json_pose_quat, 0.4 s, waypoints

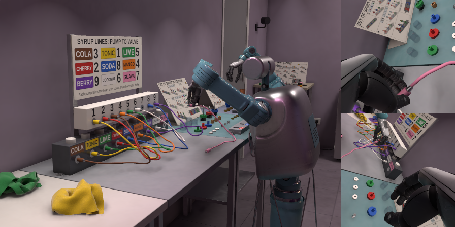R 427 -373 287, 8 17 -98, 58 79 19, 25, tips 15 27 124, 24 67 126, 7 67 125. L 500 96 193, 7 16 -98, -75 66 5, 9, tips 15 -34 124, 23 -58 125, 6 -58 125. Base. Camera -327 2003 520, 44 -88 -18, -89 -45 0
{"right": {"position": [0.427, -0.373, 0.287], "rotation": [0.011, 0.306, 0.947, 0.096], "gripper": 0.025, "thumb": [0.015, 0.027, 0.124], "index": [0.024, 0.067, 0.126], "middle": [0.007, 0.067, 0.125]}, "left": {"position": [0.500, 0.096, 0.193], "rotation": [0.067, -0.406, 0.910, 0.060], "gripper": 0.009, "thumb": [0.015, -0.034, 0.124], "index": [0.023, -0.058, 0.125], "middle": [0.006, -0.058, 0.125]}, "base": [0.000, 0.000, 0.000]}

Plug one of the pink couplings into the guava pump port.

{"right": {"position": [0.427, -0.371, 0.287], "rotation": [0.012, 0.306, 0.947, 0.095]}, "left": {"position": [0.499, 0.098, 0.192], "rotation": [0.067, -0.406, 0.910, 0.059], "gripper": 0.000, "thumb": [0.019, -0.063, 0.111], "index": [0.021, -0.044, 0.120], "middle": [0.005, -0.045, 0.118]}, "base": [0.009, -0.013, 0.001]}
